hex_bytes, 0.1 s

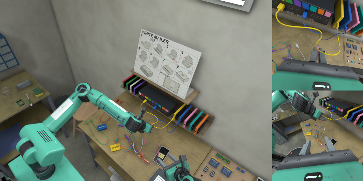R 140 902 448, -40 47 79, 89 0 45, 50. L 85 989 711, 51 72 47, 75 -11 -65, 8. Base. Camera 1256, -1 69 72, 100 1 0

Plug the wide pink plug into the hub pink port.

8008008008008008008B08088017ED800800800FFC800800800
